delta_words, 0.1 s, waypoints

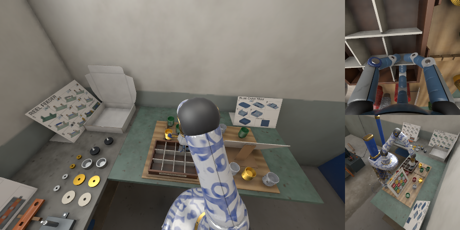R 79 690 427, 4 100 0, 64 -3 77, 10, tips 0 -13 146, 11 5 145, -12 7 146. Base. Camera 1567, 0 68 73, 100 0 0

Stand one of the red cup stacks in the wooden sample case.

R up 18 ccw 1 open 5t500497501i503503501m497501501 B500500500
